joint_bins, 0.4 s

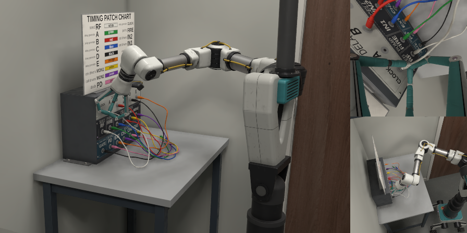R joints 98 30 -97 106 64 -81 -42, 701 -58 184, 50 -4 -86, -44 85 -29, 6, tips 0 -11 166, 5 7 165, -5 7 166. Torso joints 367. Base. Camera -415 1269 656, 50 -83 -26, -85 -52 2

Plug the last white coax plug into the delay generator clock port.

127 125 128 121 128 129 125 28 128 128 128 128 128 128 128 128 128 128 128 128 128
